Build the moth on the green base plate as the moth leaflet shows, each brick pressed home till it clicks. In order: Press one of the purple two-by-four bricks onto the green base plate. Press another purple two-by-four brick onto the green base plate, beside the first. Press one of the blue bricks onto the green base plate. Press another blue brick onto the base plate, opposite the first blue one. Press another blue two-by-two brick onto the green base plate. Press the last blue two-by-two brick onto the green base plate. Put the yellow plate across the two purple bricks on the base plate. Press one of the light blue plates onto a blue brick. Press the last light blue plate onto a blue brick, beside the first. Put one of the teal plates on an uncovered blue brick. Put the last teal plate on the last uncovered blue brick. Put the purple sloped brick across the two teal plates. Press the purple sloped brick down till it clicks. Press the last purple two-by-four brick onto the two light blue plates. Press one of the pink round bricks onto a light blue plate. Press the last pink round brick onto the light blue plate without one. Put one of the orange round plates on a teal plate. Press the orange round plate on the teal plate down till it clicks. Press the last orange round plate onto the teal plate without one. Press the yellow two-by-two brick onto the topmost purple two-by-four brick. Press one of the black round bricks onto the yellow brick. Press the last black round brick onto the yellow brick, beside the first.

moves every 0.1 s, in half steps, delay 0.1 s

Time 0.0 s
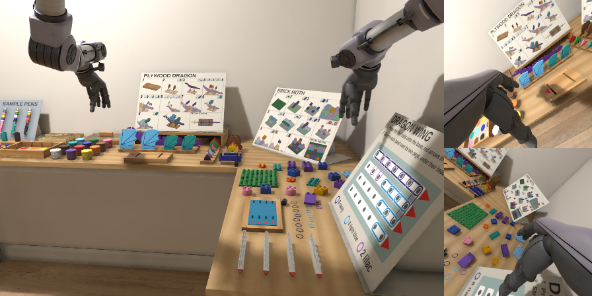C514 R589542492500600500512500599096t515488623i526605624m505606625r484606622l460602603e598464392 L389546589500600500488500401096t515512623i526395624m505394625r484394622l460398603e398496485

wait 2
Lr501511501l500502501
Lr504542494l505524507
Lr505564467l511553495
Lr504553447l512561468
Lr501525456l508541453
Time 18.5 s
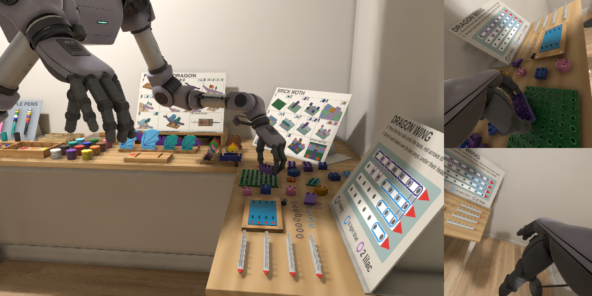C514 R453528388500600500588500452096t515488623i526605624m505606625r484606622l460602603e375533421 L541592545500600500439500579057t515489624i524417625m505417625r488457556l472460551e452532590

hold
hold
hold
hold
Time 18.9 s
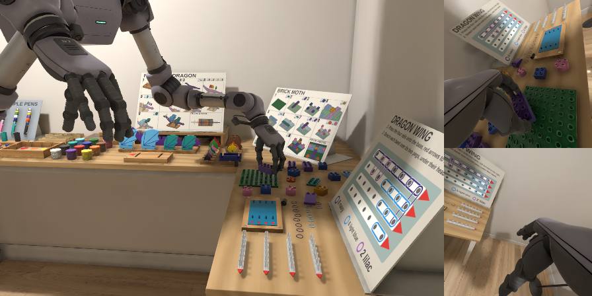C514 R454527388500600500588500452096t515488623i526605624m505606625r484606622l460602603e376533421 L542591545500600500439500579057t515489624i524417625m505417625r488457556l472460551e453532590

hold
L486498504500498500500
L470498507500494500500
L468500508500484500500
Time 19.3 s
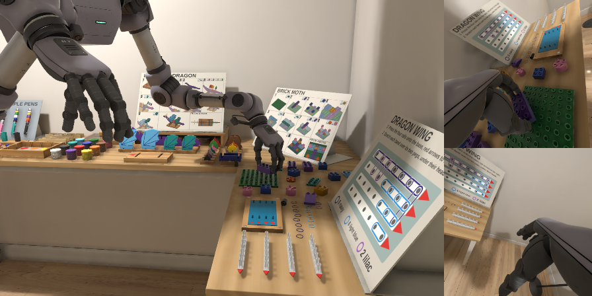C514 R454527388500600500588500452096t515488623i526605624m505606625r484606622l460602603e376533421 L539591546500600500438500578057t515489624i524417625m505417625r488457556l472460551e450532592

L478500505500474500500
L484498503498466501500
L482498504498464501500
L480500505500464500500
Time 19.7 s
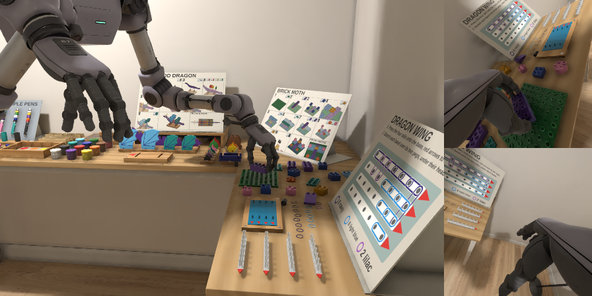C514 R454527388500600500588500452096t515488623i526605624m505606625r484606622l460602603e376533421 L535591547500600499422500563057t515489624i524417625m505417625r488457556l472460551e442534593

L480502505500464500500
L482502504500464500500
L483502506500462500500
L480504505500462500500
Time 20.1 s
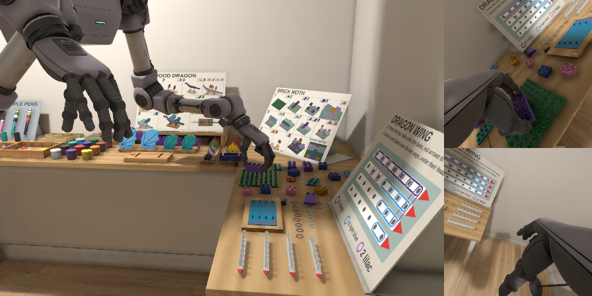C514 R454527388500600500588500452096t515488623i526605624m505606625r484606622l460602603e376533421 L531591547500600499410500543057t515489624i524417625m505417625r488457556l472460551e436536590

L482504504500464500500
L484506503501466502500
L488510503501470502500
L492518501500478500500
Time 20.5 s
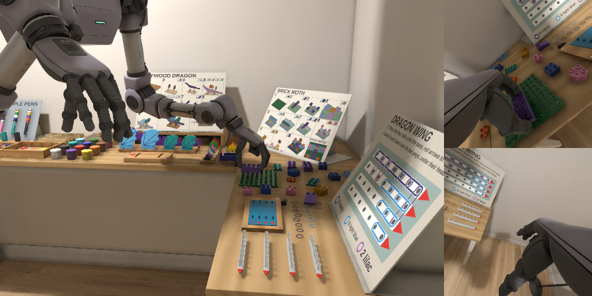C514 R454527388500600500588500452096t515488623i526605624m505606625r484606622l460602603e376533421 L528592548499600499401499517057t515489624i524417625m505417625r488457556l472460551e428538583

L496522500502488499500
L497516499
L500506500
hold
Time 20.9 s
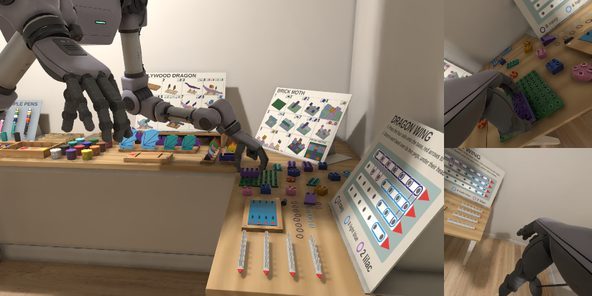C514 R454527388500600500588500452096t515488623i526605624m505606625r484606622l460602603e376533421 L527595548500600499401500511057t515489624i524417625m505417625r488457556l472460551e427539581

hold
L501502502500502500500
L502504504
L502506505501502502500
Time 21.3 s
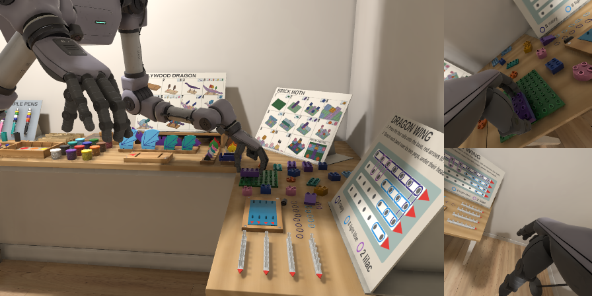C514 R454527388500600500588500452096t515488623i526605624m505606625r484606622l460602603e376533421 L527596549500600499401500512057t515489624i524417625m505417625r488457556l472460551e427539581

L501506502
L500504500
hold
L500504500
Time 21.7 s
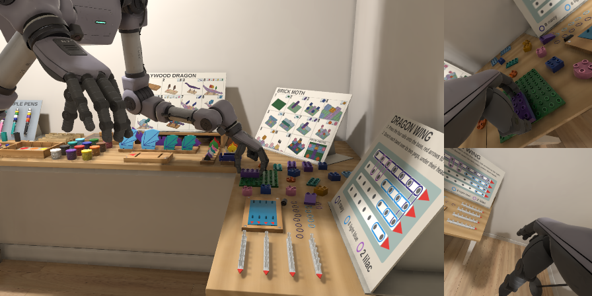C514 R454527388500600500588500452096t515488623i526605624m505606625r484606622l460602603e376533421 L527596549499600500401499513057t515489624i524417625m505417625r488457556l472460551e428539581

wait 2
L498508501
L498512501
L498516501
L496520500500500500500
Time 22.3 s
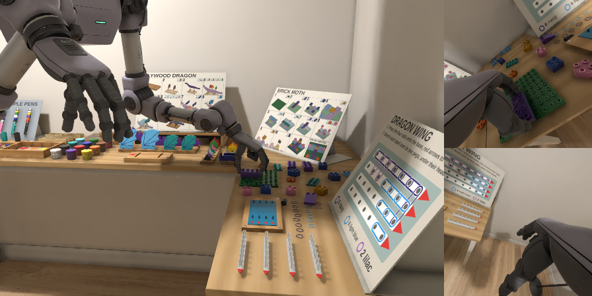C514 R454527388500600500588500452096t515488623i526605624m505606625r484606622l460602603e376533421 L527597549499600499401499513057t515490624i524418625m505418625r488457556l472460551e428539581

L494522501t503456488i499521497m500520495
L494524501
L494526501
L494528501
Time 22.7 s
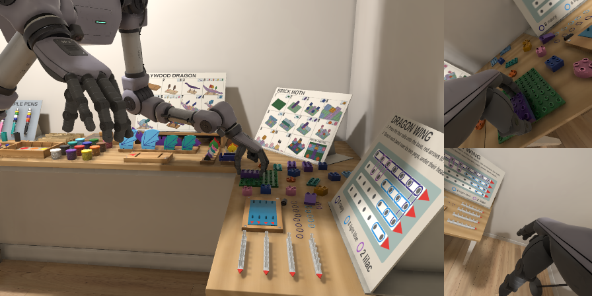C514 R454527388500600500588500452096t515488623i526605624m505606625r484606622l460602603e375533421 L528598549500600499401500513057t515491624i524418625m505418625r488457556l472460551e428539581

L492528501
hold
hold
L496514500t501476497i499510499m500510498
L498504501t501500500i500501500m500501500
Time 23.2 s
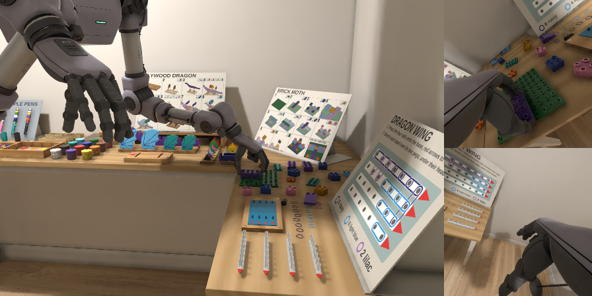C514 R454528388500600500588500452096t515488623i526605624m505606625r484606622l460602603e375533421 L528598549500600499401500513057t515491624i524419625m505419624r488457556l472460551e428539581

L500502500t500501500i500499500m500499500
hold
Lt500499500i500499500m500499500
Lt500500499i500499500m500499500
Lt500504500i500495500m500495500
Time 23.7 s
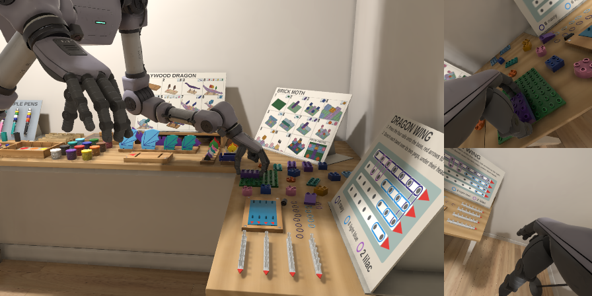C514 R454527388500600500588500452096t515488623i526605624m505606625r484606622l460602603e376533421 L528598549499600500401499513062t515494624i524417625m505417624r488457556l472460551e428539581

Lt500507500i501491501m500491501r500502505l500501504
Lm500491500r500501505
Lt500502500i500496500m500495500r500501505l500501504
Lt500499500i500501499m500499500r500501506l500501505
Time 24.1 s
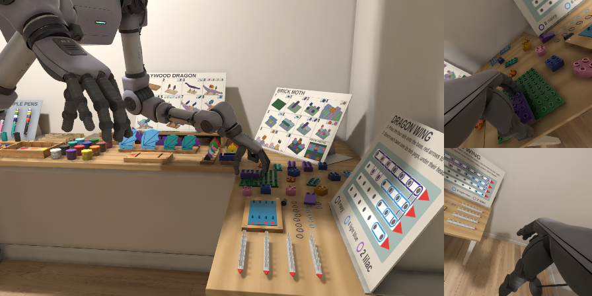C514 R454527388500600500588500452096t515488623i526605624m505606625r484606622l460602603e376533421 L528598549499600500401499513076t515499624i525409626m505409625r488459559l473461554e428539581

Lt500498500m500502500
Li500501500r500501504l500501504
hold
Lt500499500
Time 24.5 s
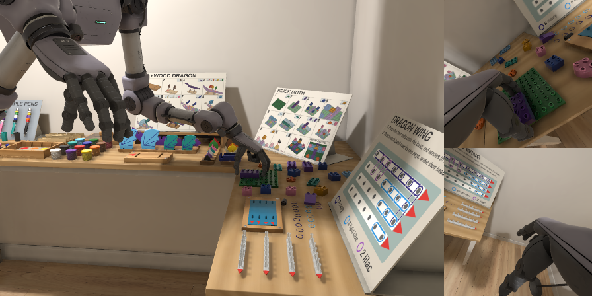C514 R454527388500600500588500452096t515488623i526605624m505606625r484606622l460602603e376533421 L528598549499600500401499513073t515498624i524410625m505409625r489460566l473462559e428539581

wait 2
L500488500
L500476500
L502466499
L500462500
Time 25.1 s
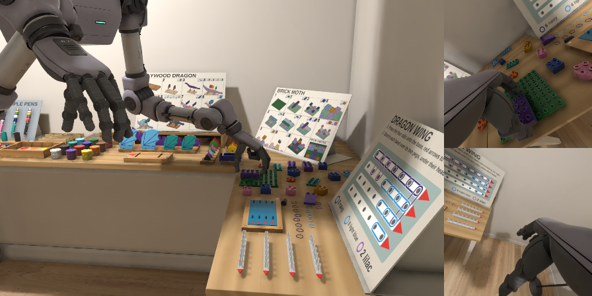C514 R454527388500600500588500452096t515488623i526605624m505606625r484606622l460602603e376533421 L528594549499600500401499513073t515498624i524410625m505409625r489460566l473462559e428539582

L500474500
hold
L500500500
hold
L503500503t500497500i500502500m500502500
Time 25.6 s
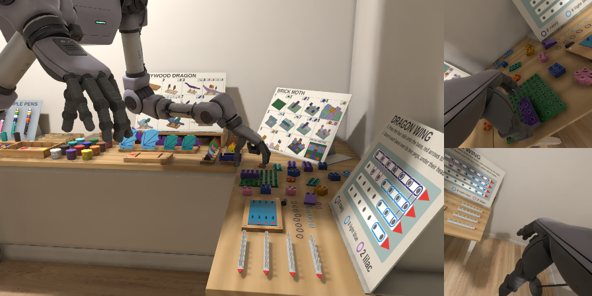C514 R454527388500600500588500452096t515488623i526605624m505606625r484606622l460602603e376533421 L528590549499600500401499513073t515498624i524410625m505409625r489460566l473462559e428538583

L517498512t500493500i499506500m500506500
L535496524t500490500i499509500m500509500
L556494541501502497500t500488500i499510500m500511500
L571492551500502496500t500488500i499511500m500511500
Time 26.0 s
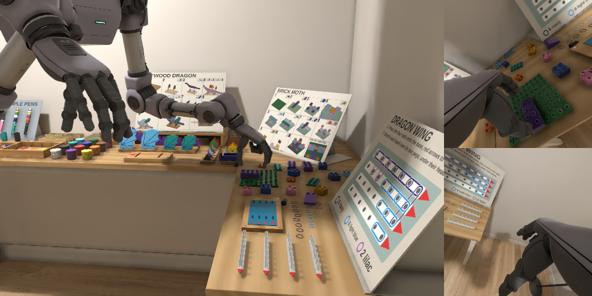C514 R454527388500600500588500452096t515488623i526605624m505606625r484606622l460602603e376533421 L531590551499600500401499513062t515492624i524415625m505414625r489460566l473462559e432537585

L582490560t500497500i500502500m500501500
L585488562500500496500t501485498i499508499m500507499r500500498l500500498
L589488565500502496500t500501500i500502500m500501500r500500501l500501500
L586492564500502496500t500498500i500504500m500504500r500500501l500500501
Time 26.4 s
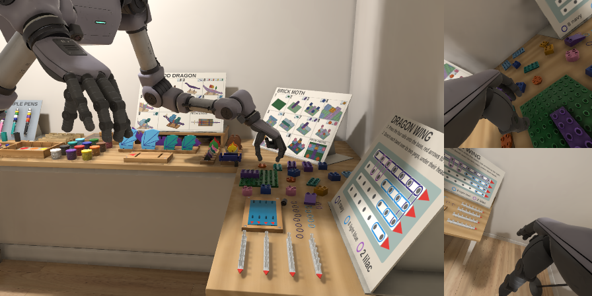C514 R454527388500600500588500452096t515488623i526605624m505606625r484606622l460602603e376533421 L549588564502600500401502514039t515478624i523425625m505424624r489460565l473462559e449531595

L584494561500500496500t500493500i500505500m500504500r500500501l500500501
L574502552500500496500t502477495i499511498m500510498r500500497l500500498
L552514538t500501500i500499500m500501500r500500499l500500499
L527526521m500497501r500500501l500500501
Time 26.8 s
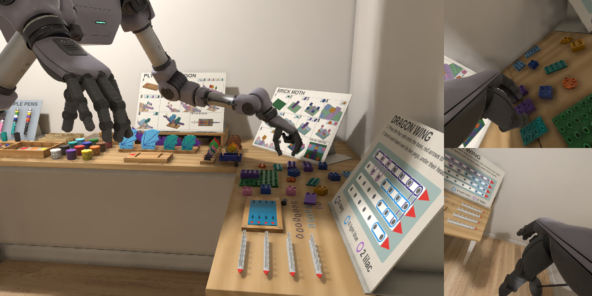C514 R454527388500600500588500452096t515488623i526605624m505606625r484606622l460602603e376533421 L566588576504600499401504515019t516466622i522433624m505431624r489460565l473463559e462527595

L508522507501500497500m500495502r500500502l500500501
Ll500500501
hold
L499500498500500500500
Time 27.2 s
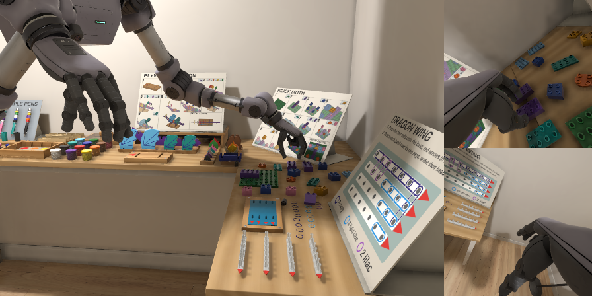C514 R454527388500600500588500452096t515488623i526605624m505606625r484606622l460602603e376533421 L568591578505600499401505515038t515479624i523427625m505427625r489460566l473463559e463527593

L499502498
L499516498
L498532501
L497538499
